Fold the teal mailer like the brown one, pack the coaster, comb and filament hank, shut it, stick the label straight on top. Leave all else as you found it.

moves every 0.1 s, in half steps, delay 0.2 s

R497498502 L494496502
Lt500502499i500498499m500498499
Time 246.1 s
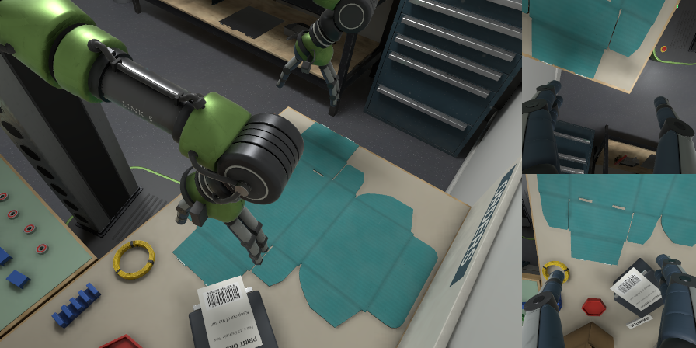C551 R486623314500600500591500458126t500425646i512574647m488574647e428537342 L533633423500600500409500542126t500575645i512426647m488426647e481530443

Lt500510495i500490495m500490495
Lt500520488i500480489m500480489
Lt500524483i500475484m500475484
Lt500519486i500480486m500480486
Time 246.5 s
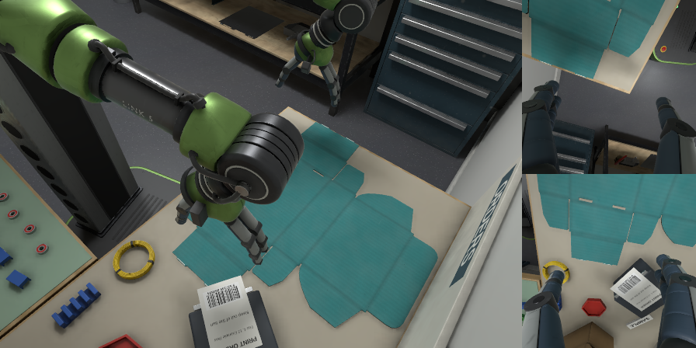C551 R486623315500600500591500458126t500425646i512574647m488574647e428537342 L533633423500600500409500542126t500584641i512418643m488418643e482530443

Lt500511491
hold
hold
R498496501499502498500 L497496502499498498500
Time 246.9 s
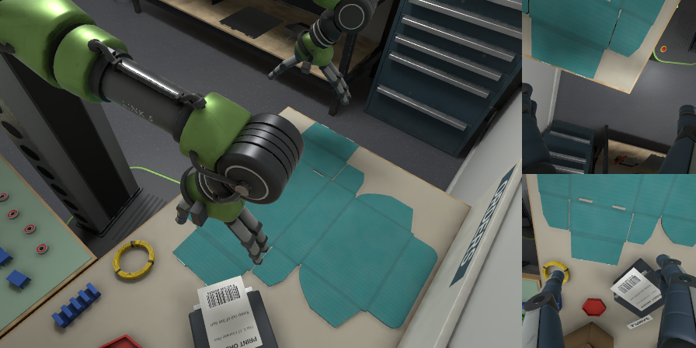C551 R486623315500600500591500458126t500425646i512574647m488574647e428537342 L533633423500600500409500542126t500602627i512398629m488398629e482530443

R504496499494514494500 L505496504498486494500
R513496498489526490500 L514498507495472489500
R518494498485538488500 L520500508493460486500
R519494500485542488500 L524500511493454486500
R517492501487544487500 L524498511491452487500
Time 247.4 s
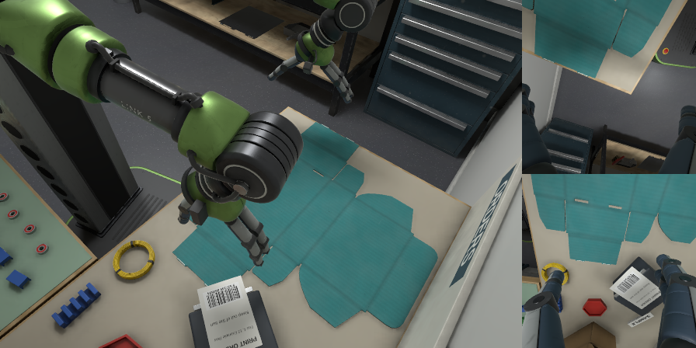C551 R487623314503600496587496451126t500425646i512574647m488574647e426539343 L535633423503600499406503534126t500603627i512398629m488398629e479533446

R517490501490546488500 L524496511491450487500
R514488503490546488500 L522494512490450488500
R512486504492548488500 L520494513491450489500
R510486508493548490500 L520490513490452492500
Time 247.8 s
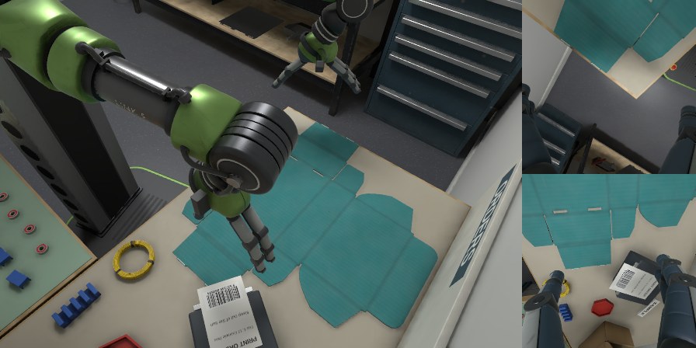C551 R490622314507599489574487434126t500425646i512574647m488574647e424541344 L539634424510599497401511511126t500603627i512398629m488398629e477536449

R508484509496548491500 L519490514490452492500
R507484510497548492500 L516488513488452493500
R504484514499548491500 L514486515490450495500
R501482516500548493500 L513484513488450496500
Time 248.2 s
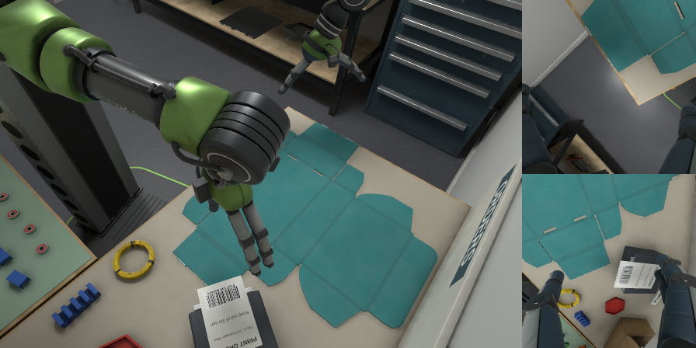C551 R493620315508598482551480416126t500425646i512574647m488574647e420545346 L543633426517598495403516480126t500603627i512398629m488398629e473541455

R500480519503548493500 L510482515487450499500
R498478523506548494500 L508480516487452499500
R498478525507548496500 L507480514486452500500
R496478527509548496500 L505478516484452501500
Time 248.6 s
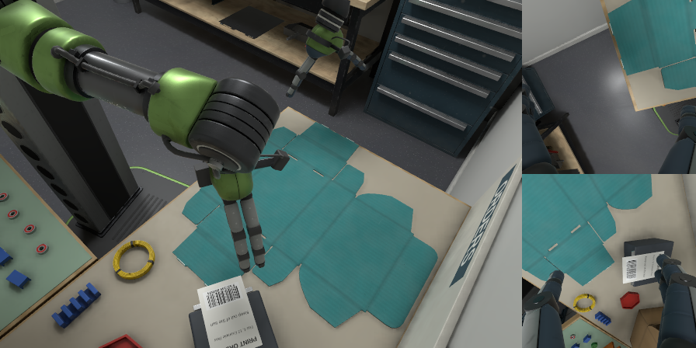C551 R494617317507598480526479406126t500425646i512574647m488574647e416547348 L546630428520598494413515453126t500603627i512398629m488398629e469545459

R495476529509546496500 L502476513483452504500
R495474532512546497500 L502472513483452504500
R494472535515546497500 L499470513483454507500
R492472539518546498500 L498468511481454508500
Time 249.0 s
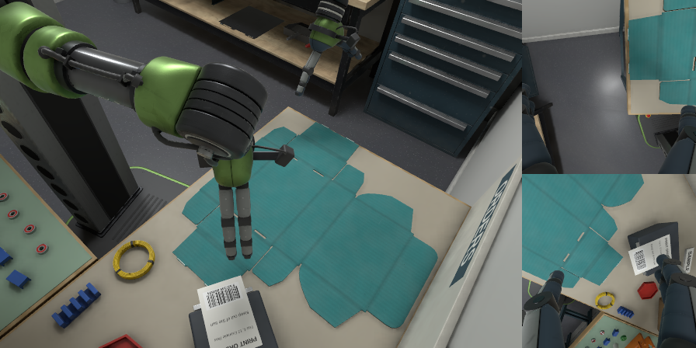C551 R493614321504598483503483402126t500425646i512574647m488574647e413549350 L547627430521597492426510433126t500603627i512398629m488398629e466547461

R491470542519546500500 L496468512479454509500
R491468544520544501500 L495466510479454509500
R491468544520540501500 L492464510478456510500
R493476533517530501500 L491458508476458511500
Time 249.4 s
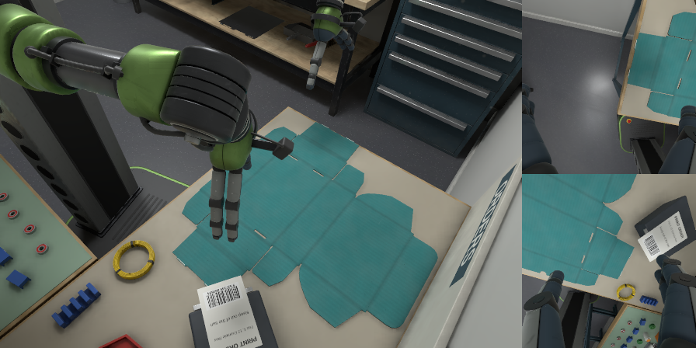C551 R492609328501600492474492404126t500425646i512574647m488574647e408552352 L547622432519597487449499414126t500603627i512398629m488398629e460551465

L488460508476460511500
R497494507 L492468505481472508500
L494482502489484505500
hold
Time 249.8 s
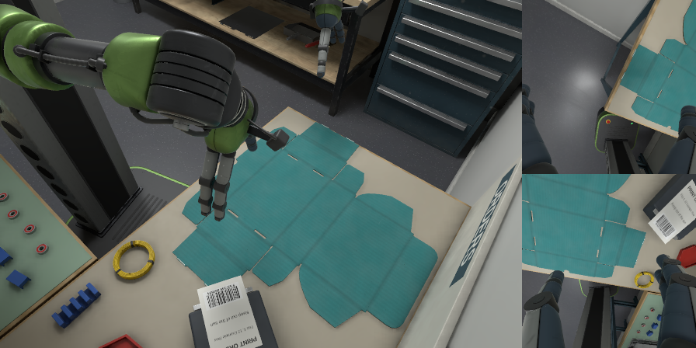C551 R492606333500600500460500409126t500425646i512574647m488574647e406553353 L546616434518596479471485406126t500603627i512398629m488398629e455554468

hold
hold
hold
L496498501
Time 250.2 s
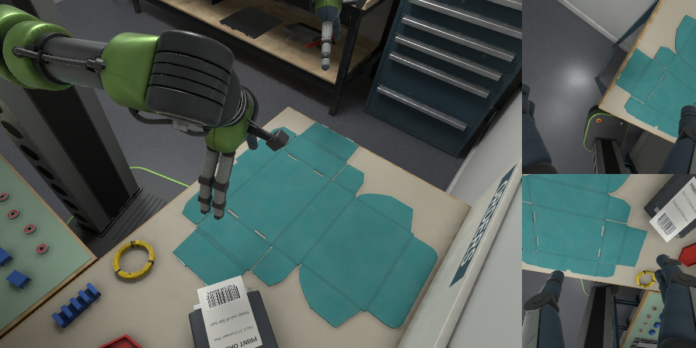C551 R492606333500600500459500409126t500425646i512574647m488574647e406553353 L546615434517596477475481405126t500603627i512398629m488398629e454554468

hold
R496498501
R494498499
hold
hold
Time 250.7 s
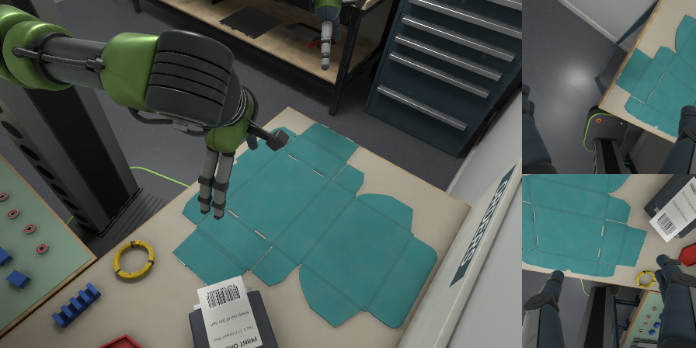C551 R491606333500600500459500409126t500425646i512574647m488574647e406554353 L546615434517596477475481405126t500603627i512398629m488398629e454554468

hold
hold
B501505497
R498498501 B502513491
R499498503 B504523484
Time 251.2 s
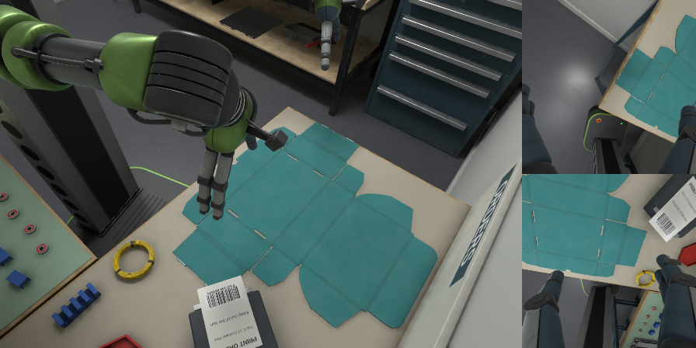C551 R491606333500600501459501409126t500425646i512574647m488574647e406554354 L546615433517596477475481405126t500603627i512398629m488398629e455554468

L502502506500500500500 B506533478
B508542473
B509549468
B510554464
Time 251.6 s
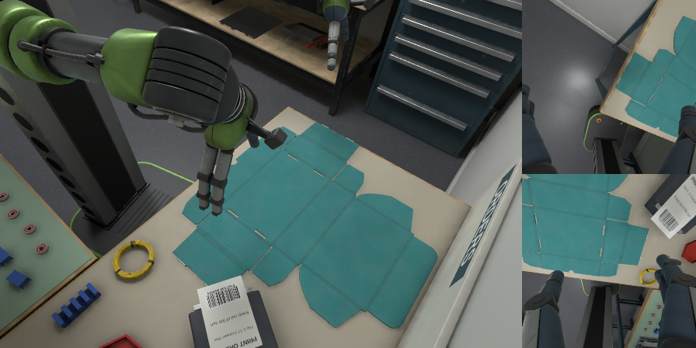C551 R492606335500600501455501411126t500425646i512574647m488574647e407554359 L551614433516596476470482406126t500603627i512398629m488398629e461554472

B512559461
B513562458
B513564457
B513565456
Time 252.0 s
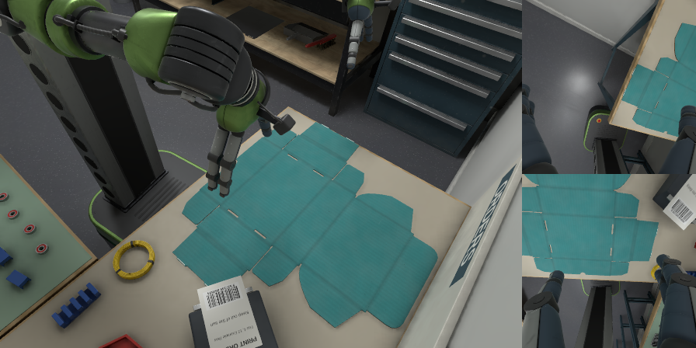C551 R496606343500600500446500416126t500425646i512574647m488574647e414554374 L565615434514596474460482410126t500603627i512398629m488398629e478554481

B513564457
B512561459
B511557462
B510552466
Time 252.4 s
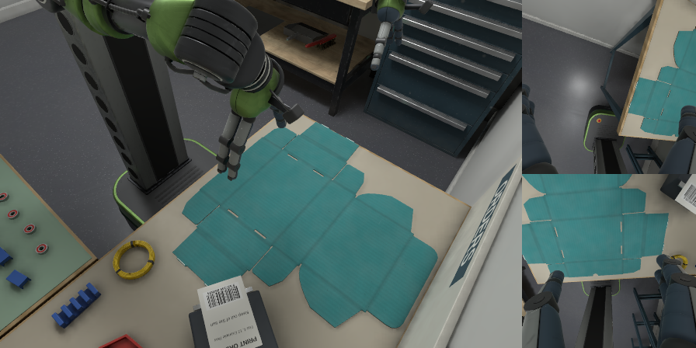C551 R502606351500600500434500425126t500425646i512574647m488574647e426554396 L583615432510596473448481417126t500603627i512398629m488398629e506554491

B509545470
B507537475
B505529480
B503519487
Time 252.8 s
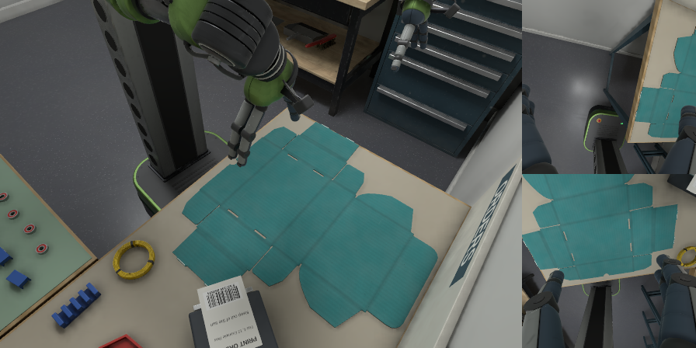C551 R507606356500600500428500431126t500425646i512574647m488574647e434554407 L595615429507596472441481422126t500603627i512398629m488398629e523554495

B501509494
hold
hold
hold
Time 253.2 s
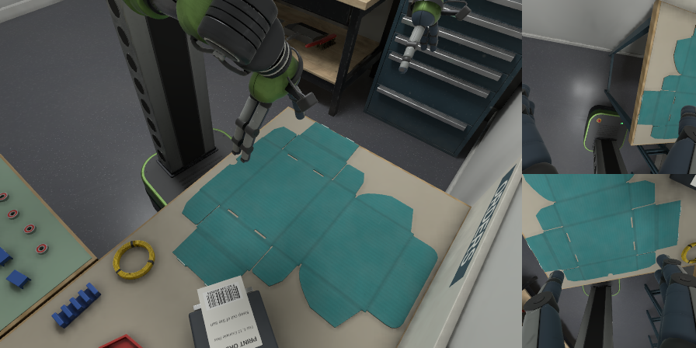C551 R507606357500600500426500433126t500425646i512574647m488574647e437554410 L598615428506596472439481423126t500603627i512398629m488398629e527554496

hold
R502498503498500501500
hold
R499498503
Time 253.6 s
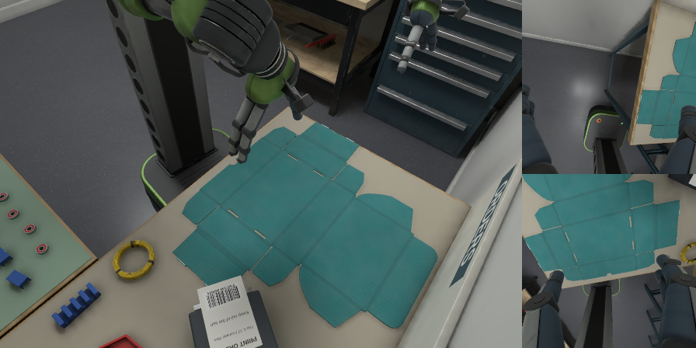C551 R507606357500600500426500433126t500425646i512574647m488574647e437554410 L597615427507596472439482423126t500603627i512398629m488398629e527554496

hold
hold
hold
hold
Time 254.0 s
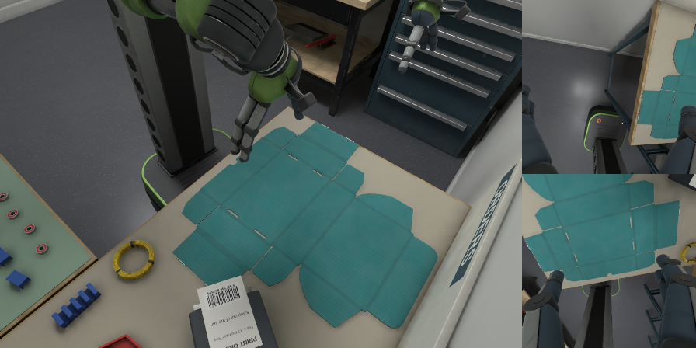C551 R507606357500600500426500433126t500425646i512574647m488574647e437554410 L597615428507596472439482423126t500603627i512398629m488398629e527554496

hold
hold
R498500501 L498500501
R498508501e503508498 L498508501e503508498
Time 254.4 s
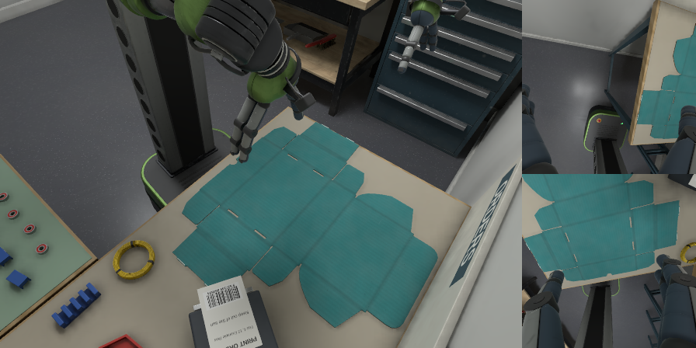C551 R507606357500600500426500433126t500425646i512574647m488574647e437554410 L597615428507596472439482423126t500603627i512398629m488398629e527554496

R497522502e503522498 L497522502e503522498
R497540502e503538498 L497538502e503538498
R498556501e503548498 L498554501e503548498
R498566501e502554496 L498566501e505552497
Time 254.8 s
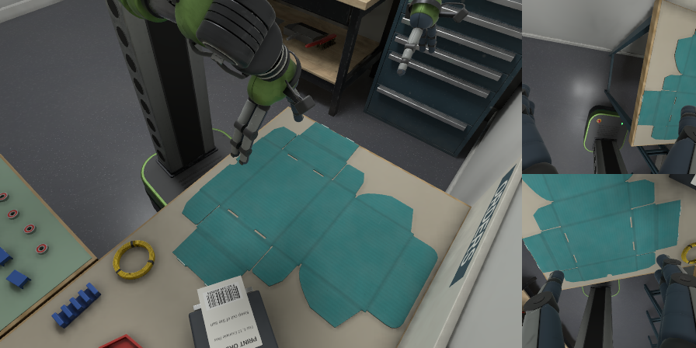C551 R507608357500600500426500433126t500425646i512574647m488574647e437555410 L597617428507596472439482423126t500603627i512398629m488398629e527555496

R498564501e502554496 L498564501e505554497
R498558501e503554498 L498558501e503554498
R498554501e502554496 L498554501e503554498
R497552502e502554496 L498552501e503554498
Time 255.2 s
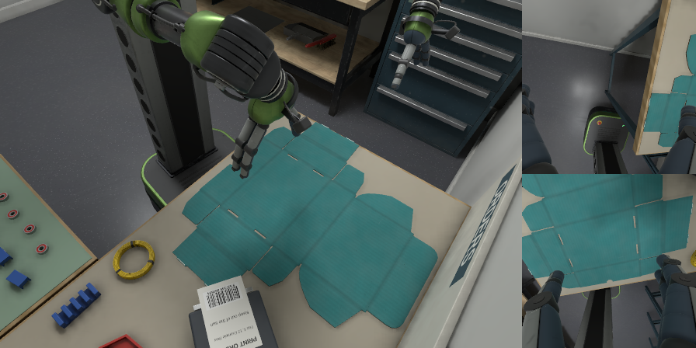C551 R507619357500600500426500433126t500425646i512574647m488574647e437565410 L597628428506596472439482423126t500603627i512398629m488398629e528565496

R498552501e502554496 L497552499e503554498
R498552501e502554496 L497552499e503554498
R498554501e502554496 L497554499e503554498
R498554501e502554496 L498552501e503554498
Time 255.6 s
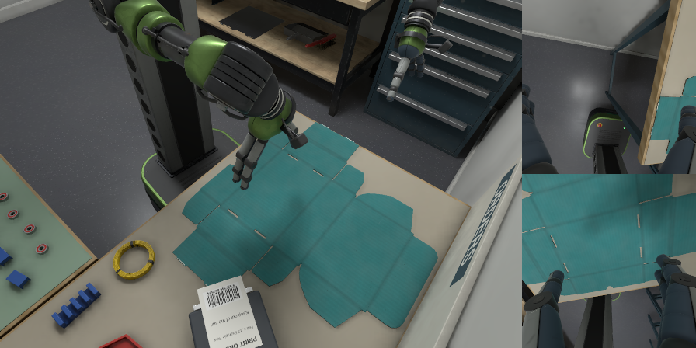C551 R507627357500600500426500433126t500425646i512574647m488574647e437572410 L597636428507596472439482423126t500603627i512398629m488398629e528572496

R498550501e502554496 L498550501e502554499
R498542501e502554496 L498540501e502556499
R497528499e502540496 L498528501e502542499
L498512501
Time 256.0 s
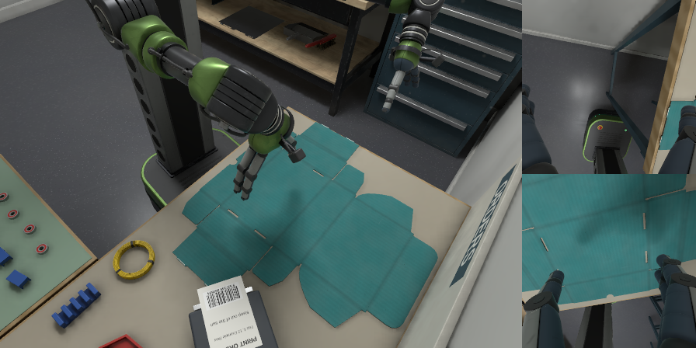C551 R507636357500600500426500433126t500425646i512574647m488574647e437583410 L597645428507596472439482423126t500603627i512398629m488398629e528583496

hold
R498500501
hold
hold
R498504501 L498504501
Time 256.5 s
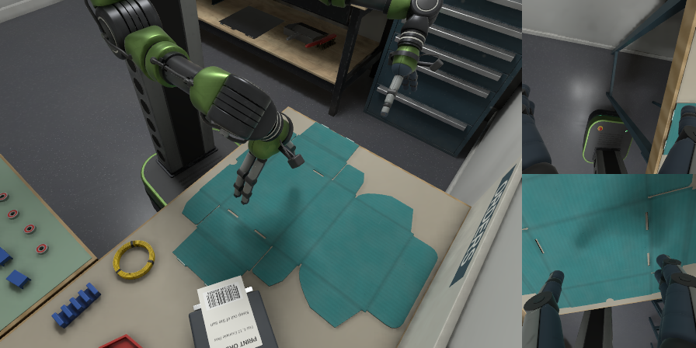C551 R507638357500600500426500433126t500425646i512574647m488574647e437586410 L597647428507596472439482423126t500603627i512398629m488398629e527586496

R500528500 L501520504
R503554501 L504538507
R503572501 L507554510
R504572502 L509558511
R503564501 L505544508
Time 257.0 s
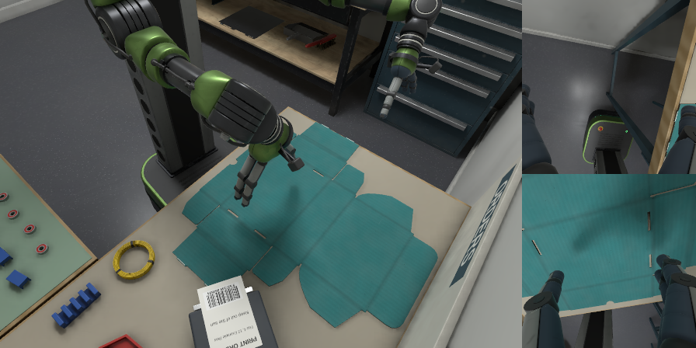C551 R507643357500600500426500433126t500425646i512574647m488574647e437586410 L598651428507596472439482423126t500603627i512398629m488398629e529586495

R501552502
R498534501
hold
hold
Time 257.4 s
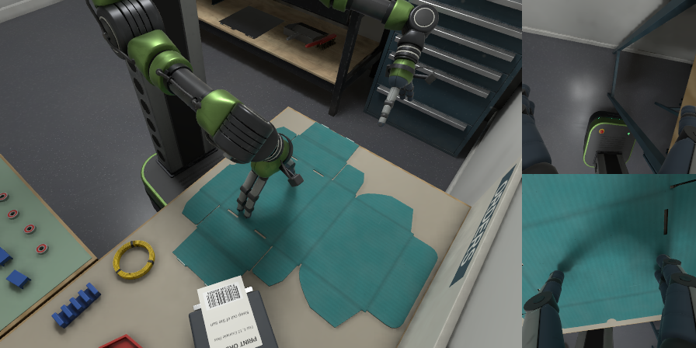C551 R508653357500600500426500433126t500425646i512574647m488574647e438585409 L599658429506596472439481423126t500603627i512398629m488398629e531585495

hold
hold
R499512513502502499500
R503516527
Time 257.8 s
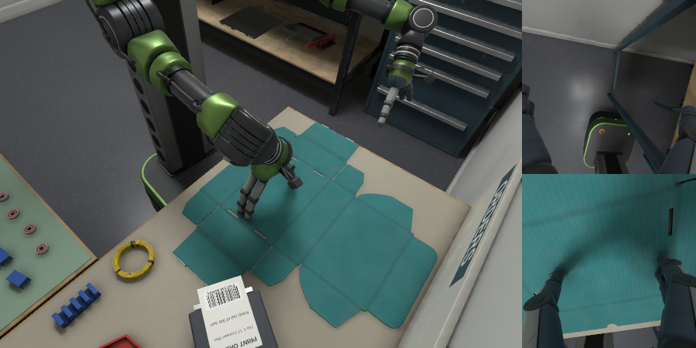C551 R508654357500600500426500433126t500425645i512574647m488574646e438585409 L599658429507596472439482423126t500603627i512398629m488398629e531585495

R508518552500504500500
R512516576501506502500
R514516594501508502500i500496502m500496502
R515516603501508502500m500495502
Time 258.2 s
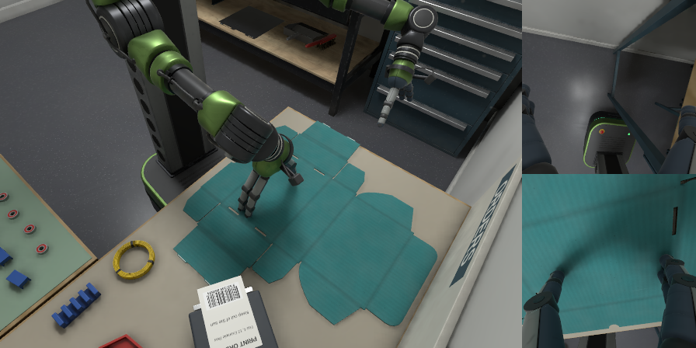C551 R510654362501600499425500434126t500425645i512577645m488578645e437587413 L599658429507596472439482423126t500603627i512398629m488398629e531585495

R514516606501506502500i500494502m500494502
R514516606501506502500i500493503m500493503
R514514606502506503500i500492503m500492503
R516514604502508503500m500492504
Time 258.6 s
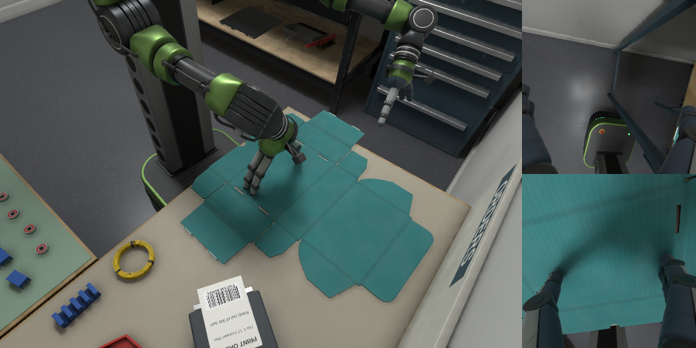C551 R513654377501600499422500437126t500424645i512577645m488578645e433590421 L599658429507596472439482423126t500603627i512398629m488398629e531585495

R516514604501508502500t500502501i500492503m500491504
R516514604503508501500i500492503m500491504
R516516604503508501500i500492503m500490503
R515516603503508501500t500503501i500491503
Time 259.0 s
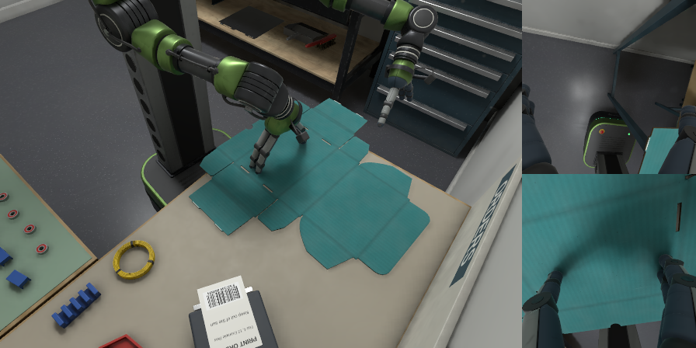C551 R517654392501600499420500441126t500423645i512576646m488577646e429592428 L599658429507596472439482423126t500603627i512398629m488398629e531585495

R514516601503508501500m500489504
R511514593503506501500t500504502i500491504
R506514570m500489504
Ri500491504
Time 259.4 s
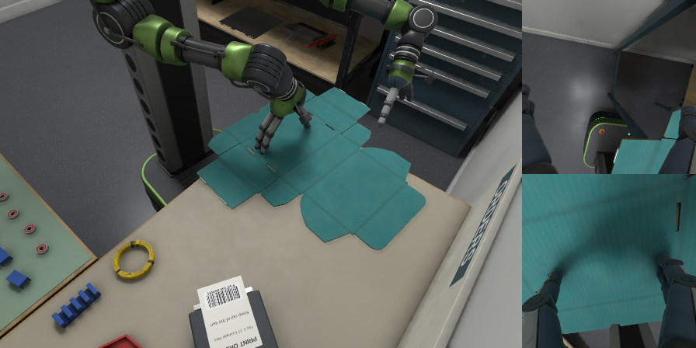C551 R520654407500600499417500444126t500423644i512575646m488576646e426593433 L599658429507596472439482423126t500603627i512398629m488398629e531585495

R496516519503502501500t500505502i500490503m500489504
Rt500505502i500490503m500489504
Rt500505502
Rm500488504
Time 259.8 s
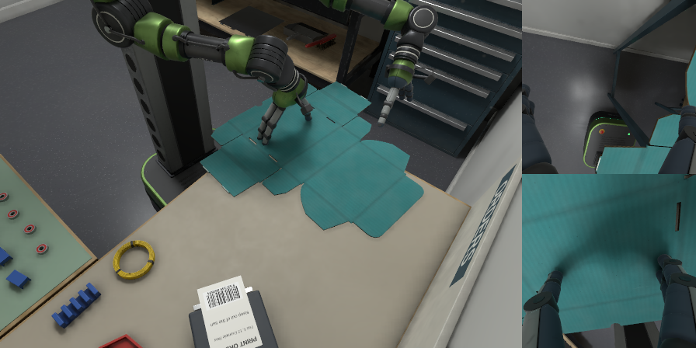C551 R521654411500600499417500445126t500424645i512575646m488575646e426593434 L599658429507596472439482423126t500603627i512398629m488398629e531585495

R492516510495500496500t500506503i500490504
R492514513483500489500
R490514514470500484500m500487505
R488514515462500479500i500490503
R488514515459500477500 L498512497498502501500
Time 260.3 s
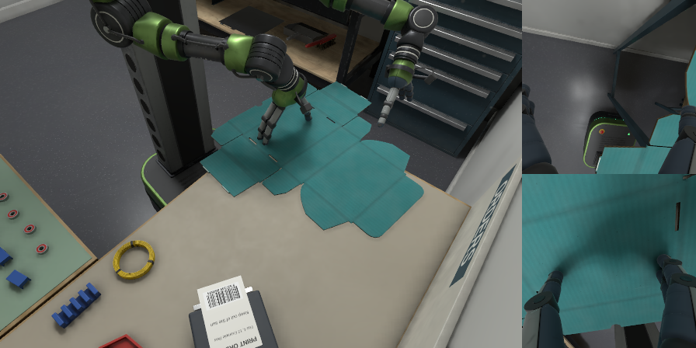C551 R521654411504600494417500445126t500424646i512573647m488576646e422594435 L599658429507596472439482423126t500603627i512398629m488398629e531585495

R485514514457500478500t500505502i500496501m500486505 L494538487497504502500
R487516513457500478500i500504499m500485505 L487562477496506505500
R486516512457500478500i500508498 L479572468494506506500
R486518512457500478500t500505501i500508497m500485504 L468564461494504506500
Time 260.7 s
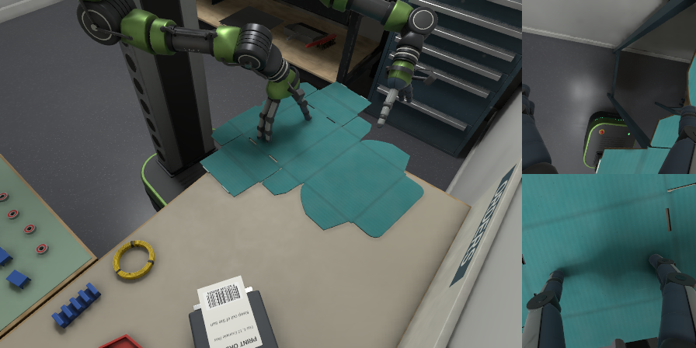C551 R520653412516594471416498445126t500425646i512565650m488576646e412594439 L598661428505595471438480424126t500603627i512398629m488398629e533583493

R486518512457500478500m500484505 L455544457495502503500
R488518510457500478500 L453518457495502503500
R488518510457500478500t500506502m500484505 L459490463495504503500
R488520510459500477500i500501500 L472466475496506505500
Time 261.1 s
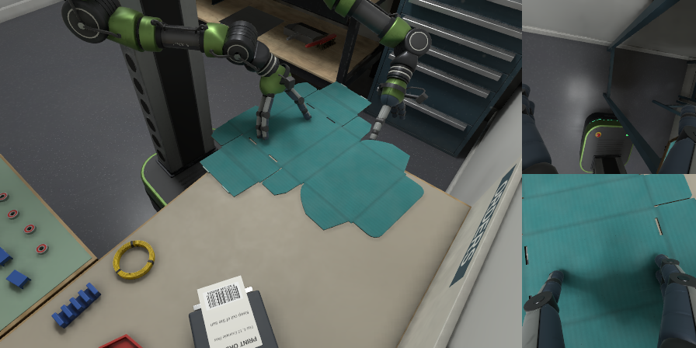C551 R520653413528582450416496446126t500424645i512573647m488575646e404594440 L593670422502595468437476426126t500603627i512398629m488398629e536581489

R488520510460500479500m500484505 L484446487498510508500
R489518509466500481500t500507503 L489434498505514511500t500502498
R493518507479498490500 L487428509513518516500
L480430520520522520500t500505495
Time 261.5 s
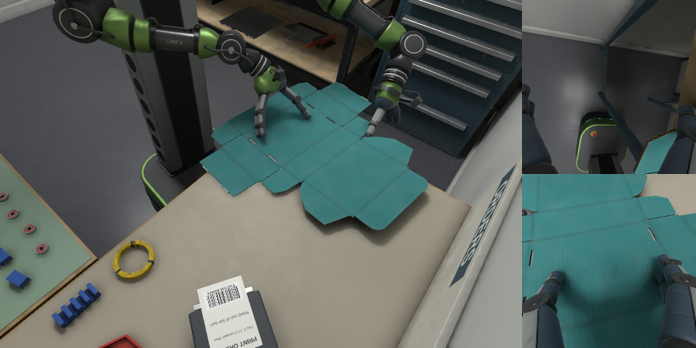C551 R519653414537563432415494448126t500424645i512574647m488575646e400594439 L589666418498594467435473429126t500600630i512398629m488398629e534582489

Rm500484505 L473436532527526523500t500507494
L464446543530526521500t500509492
Rt500504502 L457456555533524514500t500509492
L446466559531518504500t500509492
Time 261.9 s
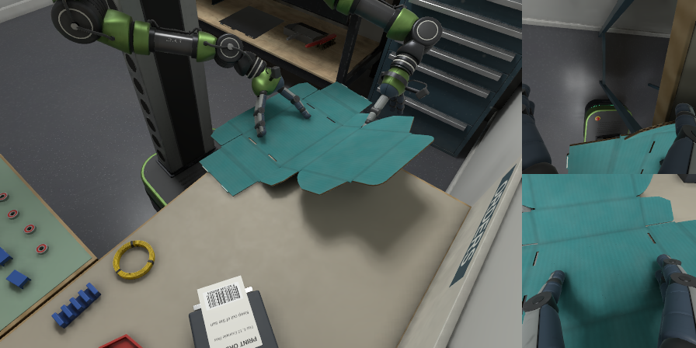C551 R519653415540557428415495448126t500426646i512574647m488574646e400594438 L586657421487596476431474433126t500598631i512398629m488398629e535581488

L436474563527512487500t500508492
Rt500503501 L431484559520506472500
Rt500502501 L432494554513500465500
L445502543509500470500t500502497
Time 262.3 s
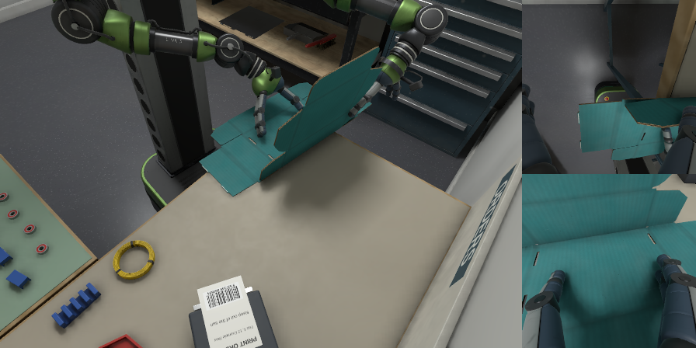C551 R519653415540557428415494448126t500427646i512574647m488574647e400594438 L580651430482598494425482436126t500605625i512398629m488398629e531583490

L463504527506500480500t500503497
L496500505503502493500
Rt500502501m500485504 L530492483502502503500t500504496
L564494470499502506500
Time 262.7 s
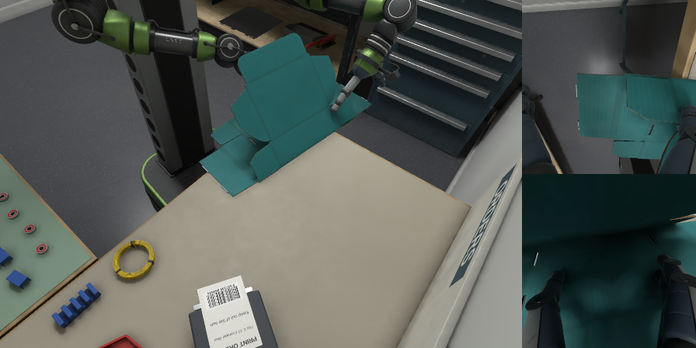C551 R519653415540556428415494448126t500426646i512574647m488573647e400594438 L571650437499600499424499435126t500604626i512398629m488398629e515591498

L592506469494502499500
Rm500486504 L601526479491502489500t500501498
Rt500502500 L598542493489502483500
L575542501491500482500t500502497
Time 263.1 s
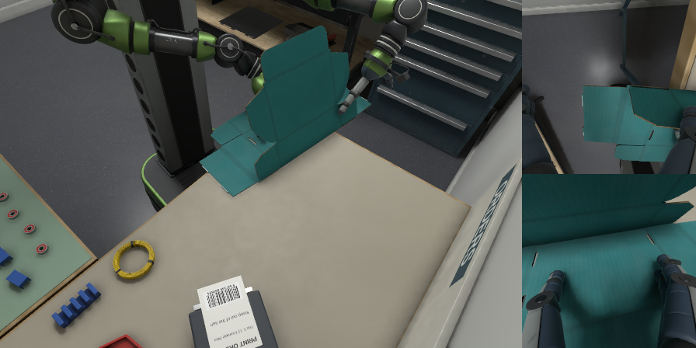C551 R519653415540557428415494448126t500425646i512574647m488573647e400594438 L581650433497600498424497435126t500604626i512398629m488398629e526586492

R493516500m500486504 L545528504t500504496
Lt500504497
Rm500487504 Lt500504497
hold
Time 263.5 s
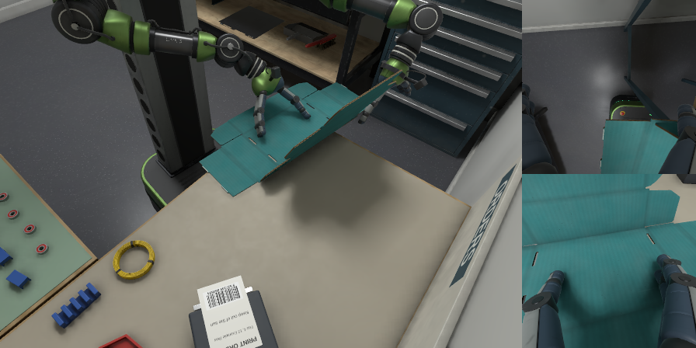C551 R519653415540557428415494448126t500425645i512574647m488573647e400594438 L592656432505600494424499435126t500600629i512398629m488398629e531584491

hold
R493516497515500509500 L489484524497502495500
R494514494528500517500 L476468547492502491500
R496514493539500522500t500501501 L450458555483502485500
